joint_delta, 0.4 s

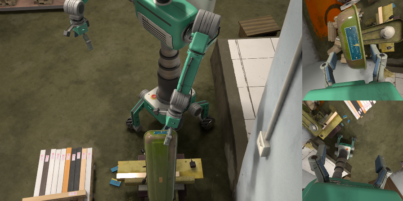R joints 152 -7 28 78 -7 -75 30, 506 -68 1138, 0 0 -100, 0 -100 0, 116. L joints 155 24 -23 117 7 -6 -82, 474 522 923, 44 5 -90, -59 -73 -33, 86. Torso joints 255. Base. Camera 1058 1236 2330, -37 -51 -77, -77 63 -5

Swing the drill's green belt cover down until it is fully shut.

R499499500499500500500500 L414433562676546802530500 B500500500
